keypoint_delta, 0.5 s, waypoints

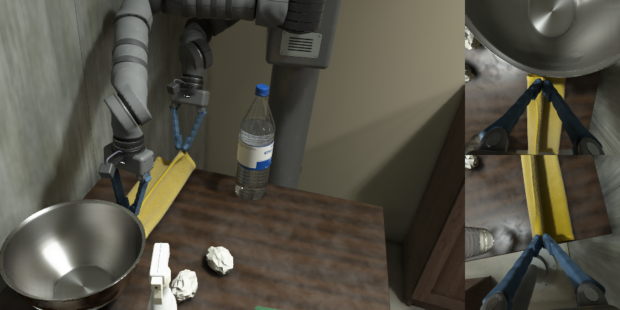R -95 643 1013, -10 91 -41, -95 3 29, 3. L -189 652 735, -4 99 -10, -91 1 41, 2. Camera 1464, 4 55 84, 100 -7 0

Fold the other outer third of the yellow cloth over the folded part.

R484510510488498495482498504 L481509509503500491496500497
